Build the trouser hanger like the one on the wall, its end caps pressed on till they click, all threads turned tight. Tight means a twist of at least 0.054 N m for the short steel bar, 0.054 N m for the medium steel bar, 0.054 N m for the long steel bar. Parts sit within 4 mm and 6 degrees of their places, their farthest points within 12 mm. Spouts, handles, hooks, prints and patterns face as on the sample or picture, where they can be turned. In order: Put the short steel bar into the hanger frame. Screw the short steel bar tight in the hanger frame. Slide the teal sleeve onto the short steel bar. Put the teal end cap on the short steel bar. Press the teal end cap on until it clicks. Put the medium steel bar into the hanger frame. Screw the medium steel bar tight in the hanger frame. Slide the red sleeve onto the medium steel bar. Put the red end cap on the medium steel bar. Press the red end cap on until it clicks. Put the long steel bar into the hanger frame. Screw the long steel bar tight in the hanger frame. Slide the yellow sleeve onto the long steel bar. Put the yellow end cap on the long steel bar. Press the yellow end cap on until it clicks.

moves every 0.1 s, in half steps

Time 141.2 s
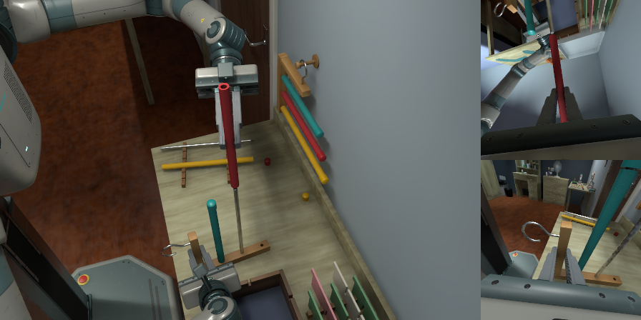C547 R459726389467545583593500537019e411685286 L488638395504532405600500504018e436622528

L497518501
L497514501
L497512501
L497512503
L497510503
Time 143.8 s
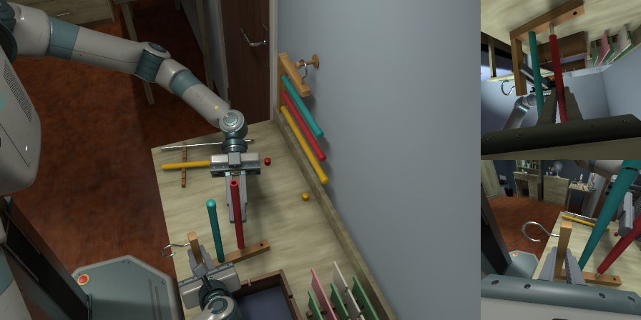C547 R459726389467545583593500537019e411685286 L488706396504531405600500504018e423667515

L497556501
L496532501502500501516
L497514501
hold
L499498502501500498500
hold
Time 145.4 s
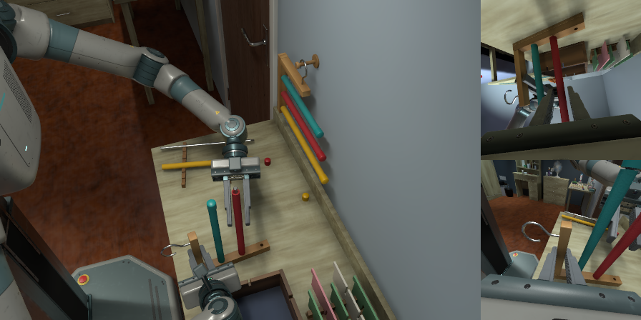C547 R459726389467545583593500537019e411685286 L488712399504532405600499504034e420671514

L498490563509508492500
L499496571512512489500
L502504575520516484500
L503514573524520479500
L504522569529524476500
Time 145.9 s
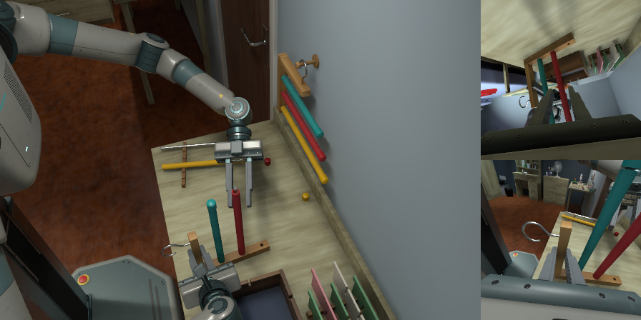C547 R459726389467545583593500537019e411685286 L488712413498543410599489493037e422663522

L505526565530526474500
L507526566532528473500
L507528566532528473500
L509528566532528473500
L509528566532526473500
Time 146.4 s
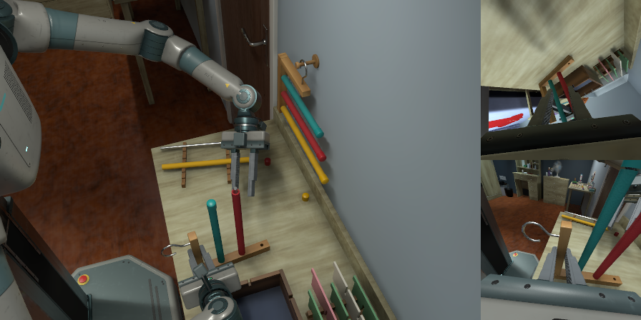C547 R459726389467545583593500537019e411685286 L490718427492563423592474470037e426654524

L508528568532526473500
L510526569533526471500
L510526569532528473500
L511526567534528474500
L511526567534528474500
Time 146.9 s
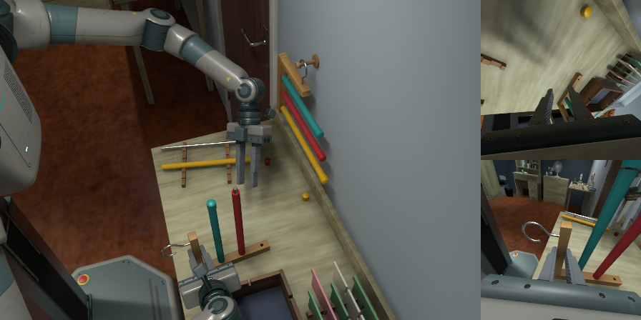C547 R459726389467545583593500537019e411685286 L493725441493581441577467446037e429647526

L511524567533526471500e515462507
L513524568532526473500
L515522568532526473500
L515522568532528473500
L515522568532528473500
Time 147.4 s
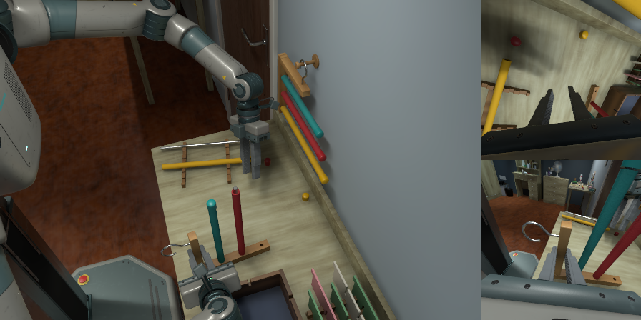C547 R459726389467545583593500537019e411685286 L496730455501593463558469425037e431639528

L513522568532528473500
L515522568532526473500
L517520569533526471500
L515520568533526471500
L517518567532526473500
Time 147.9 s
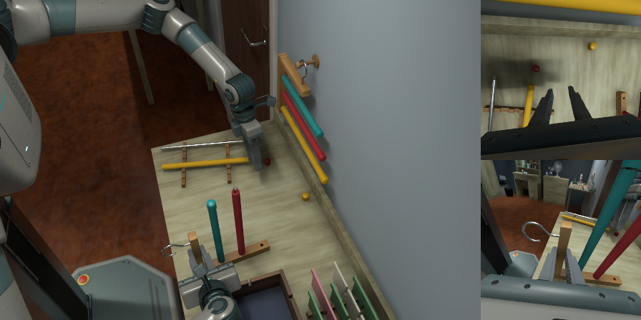C547 R459726389467545583593500537019e411685286 L499735469515597484536479409037e430635531

L515518566532526473500
L516518565531526472500
L515518562530526474500
L513514555527522477500
L512510544524518481500
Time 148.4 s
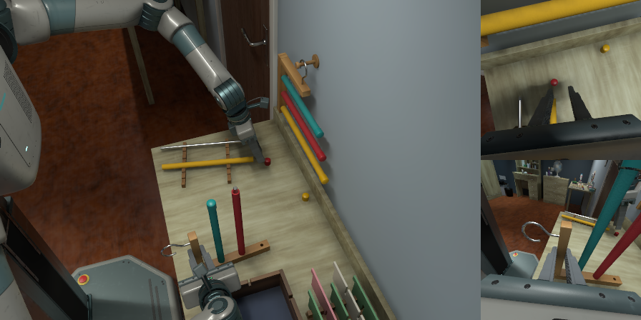C547 R459726389467545583593500537019e411685286 L503739482532595500517495402037e428634534

L508506532515514486500
L504504520510510491500
hold
L498500506
hold
hold
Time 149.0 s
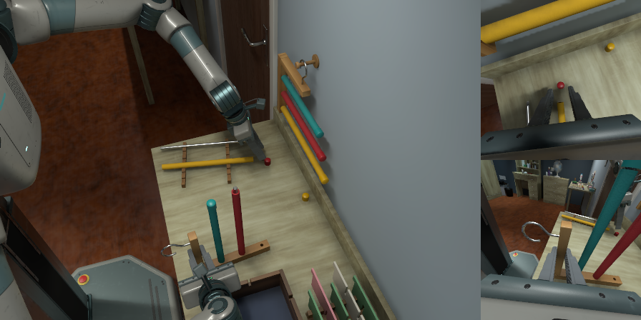C547 R459726389467545583593500537019e411685286 L504740486537593504511500401037e427635535

hold
L504508501
L509518503
L514532503
L518540502
L519544500
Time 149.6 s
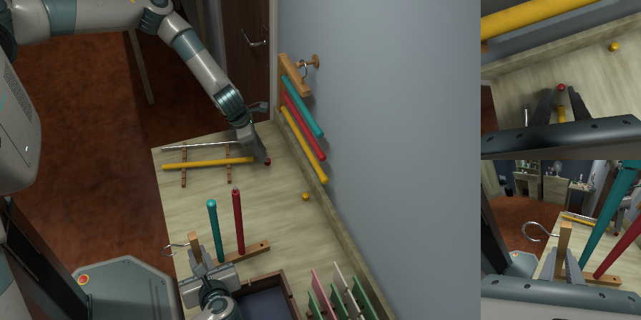C547 R459726389467545583593500537019e411685286 L506744486536593504511500401037e428637533

L516540501
L512532502
L508522503
L504512501
hold
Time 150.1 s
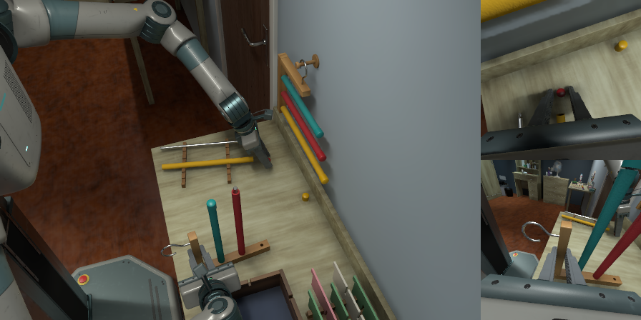C547 R459726389467545583593500537019e411685286 L509751486537593504511500401037e429642529

hold
L497498501501500498463
hold
hold
hold
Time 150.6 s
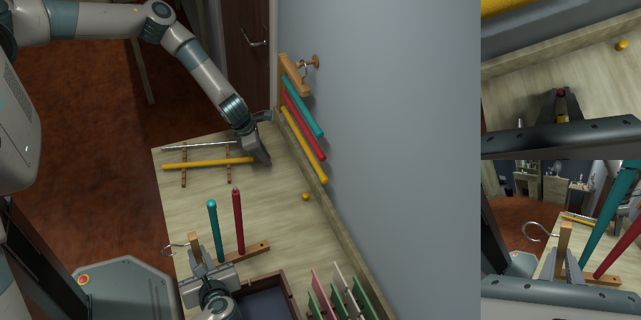C547 R459726389467545583593500537019e411685286 L509751486537593504511500401021e429642529

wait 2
L496490501
L492480497
L487462489500502500500
L481446476500504500500
L477426456499508502500
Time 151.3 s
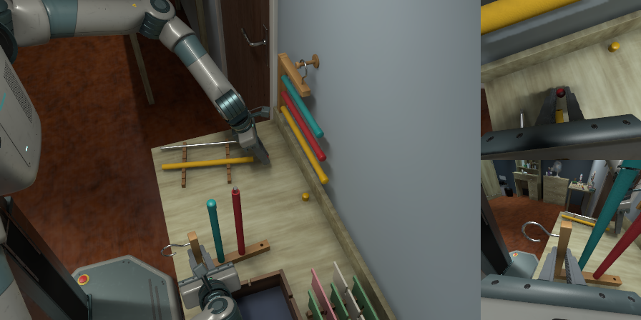C547 R459726389467545583593500537019e411685286 L507745484538593504510500400021e429639531

L476410439499512502500e517444506
L476402422499518502500
L477398412500520500500
L477398406500522500500
L478398404500520500500
